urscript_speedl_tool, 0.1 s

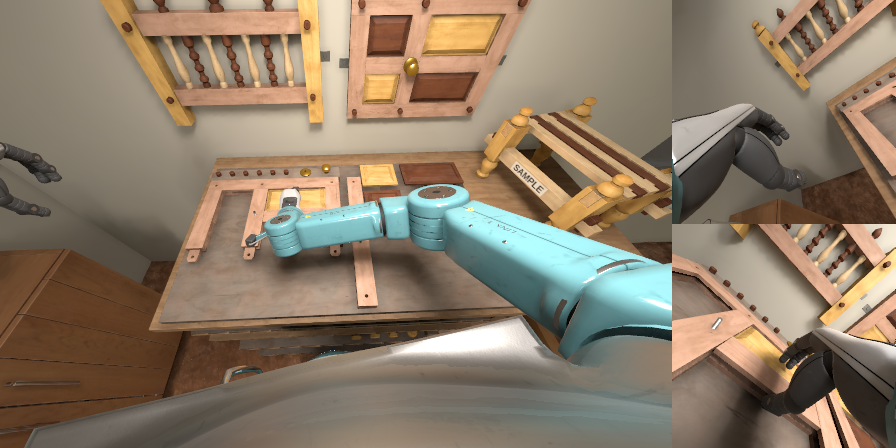R -123 516 405, -2 93 37, -4 -37 93, 56, tips 15 11 124, 21 83 125, 4 82 125. L -497 281 262, -6 98 20, 29 21 -93, 54, tips 15 -12 125, 21 -81 126, 4 -82 125. Base. Head -11 55. Camera 567, 0 82 57, 100 0 0

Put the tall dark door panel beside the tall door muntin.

speedl(in_tool([-0.015, 0.038, -0.094, 0.00, 0.00, 0.00]), a=5) # right
rq_move(36) # right
set_thumb([-0.001, -0.055, 0.000]) # right
set_index([-0.002, 0.055, 0.000]) # right
set_middle([0.000, 0.055, 0.000]) # right
speedl(in_tool([0.000, 0.000, 0.000, 0.00, 0.00, 0.00]), a=5) # left
rq_move(111) # left
set_thumb([0.000, 0.000, 0.000]) # left
set_index([0.000, 0.000, 0.000]) # left
set_middle([0.000, 0.000, 0.000]) # left
set_base([0.000, 0.000, 0.00])
set_head([0.00, 0.00])
